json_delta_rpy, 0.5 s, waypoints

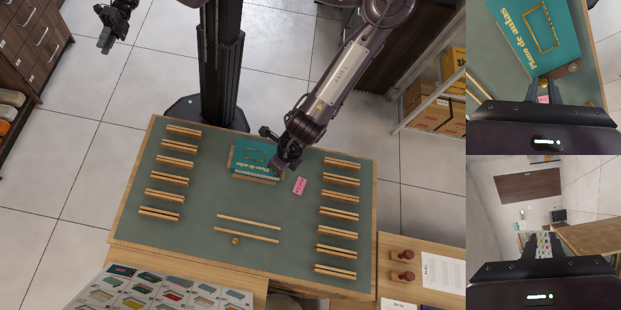R 288 -160 158, 90 41 -14, -15 0 -99, 26. L 199 525 74, 0 0 -100, -100 3 0, 18. Base. Camera 604 609 988, -34 -22 -91, -65 76 6

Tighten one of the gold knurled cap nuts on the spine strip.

{"right": {"position": {"x": 0.1, "y": 0.1, "z": 0.0}, "rotation": {"roll": 0.1, "pitch": 0.0, "yaw": 0.0}}, "left": {"position": {"x": -0.5, "y": -0.6, "z": -0.9}, "rotation": {"roll": 0.0, "pitch": 0.0, "yaw": -62.3}, "grip": 0.00}, "base": {"forward": -0.1, "left": 0.0, "turn_left": 0.0}}
